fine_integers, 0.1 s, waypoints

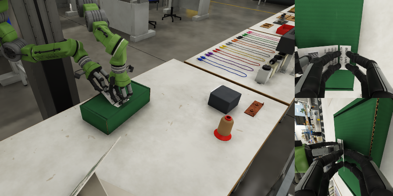R 516 -76 122, 82 0 -57, -57 0 -82, 0, tips 19 -7 146, 18 5 146, -18 5 146, -18 -7 147. L 598 -77 99, 2 0 -100, 100 0 2, 11, tips 18 12 146, 18 -15 146, -18 -14 146, -18 12 146. Base. Camera 1122 -613 663, -46 66 -60, 81 59 3
51586,-7647,12183,-16385,16469,-8575,0,1866,-658,14562,1842,545,14626,-1842,536,14613,-1842,-650,14674,59835,-7664,9944,22134,22114,139,1106,1841,1219,14581,1842,-1487,14614,-1842,-1443,14621,-1842,1208,14585,0,0,0

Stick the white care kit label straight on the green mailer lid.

51575,-7647,12210,-16389,16426,-8592,0,1864,85,14208,1842,-587,14092,-1842,-715,13971,-1842,607,14113,59570,-7461,8074,22158,22301,-48,1251,1842,1598,14750,1842,-1321,14696,-1842,-1311,14594,-1842,1586,14761,-14,-4,-2
